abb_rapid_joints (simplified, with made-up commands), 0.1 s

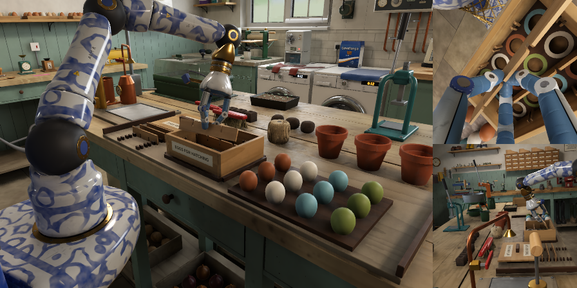R joints -22 40 -61 88 22 94 -34, 426 -134 119, -42 6 -91, 90 -13 -42, 0, tips 0 -9 146, 6 5 145, -6 5 146. Torso joints 484. Base. Camera -300 -538 386, 83 43 -36, 46 -89 -2
MoveAbsJ [-21.8,40.1,-60.8,87.8,21.6,94.1,-33.9], v10, fine, tool0;
g_MoveTo 0.4;
Set_thumb [0.0,-9.3,146.4];
Set_index [5.8,5.5,145.3];
Set_middle [-5.5,4.8,146.0];
Set_torso [483.9];
Set_base [0.0,0.0,0.0];

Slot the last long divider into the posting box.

MoveAbsJ [-19.0,42.0,-58.9,84.9,21.7,97.1,-36.0], v150, fine, tool0;
g_MoveTo 0.0;
Set_thumb [0.0,4.2,138.8];
Set_index [-8.1,-4.3,135.2];
Set_middle [7.1,-5.2,136.5];
Set_base [-0.1,-0.2,0.0];
